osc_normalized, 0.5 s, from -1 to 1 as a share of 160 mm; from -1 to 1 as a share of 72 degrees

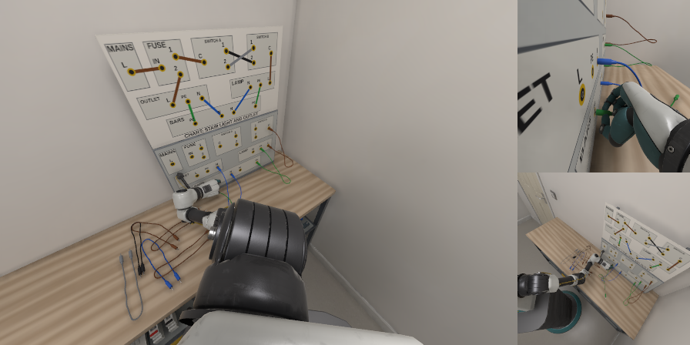R 305 -691 61, 12 -65 -75, -85 -46 26, 0, tips 13 37 105, 19 56 109, 7 45 62, -10 43 56, -22 42 51. Base. Head -84 43. Camera -4 -84 750, 8 -73 -68, -99 -10 0

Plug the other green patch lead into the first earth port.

[-0.018, 0.012, -0.003, 0.000, 0.000, 0.000, 1.00, -0.005, -0.015, 0.017, -0.003, 0.020, 0.019, 0.000, -0.003, 0.010, 0.000, -0.001, 0.007, 0.000, 0.000, 0.000, 0.000, 0.000, 0.000, 0.000, 0.000]
